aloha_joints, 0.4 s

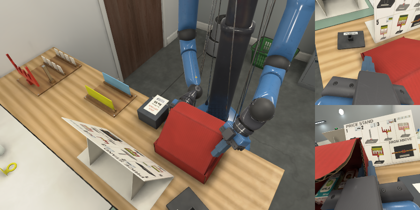R joints -26 -13 83 -106 -43 115, 514 -171 122, 96 -27 -6, -27 -96 0, 7. L joints -8 13 92 24 -72 -41, 615 53 175, 47 -46 -75, -73 -68 -5, 0. Torso joints 775. Base. Camera 1035 41 905, -59 -29 -76, -37 93 -7
[-0.142, 0.228, 1.614, 0.417, -1.252, -0.715, 0.00, -0.446, -0.221, 1.452, -1.855, -0.753, 2.007, 0.07, 0.775, 0.000, 0.000, 0.000]

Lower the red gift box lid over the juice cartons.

[-0.286, 0.357, 1.568, 0.354, -1.528, -0.701, 0.00, -0.443, -0.219, 1.451, -1.843, -0.744, 1.996, 0.08, 0.774, 0.000, 0.000, 0.000]
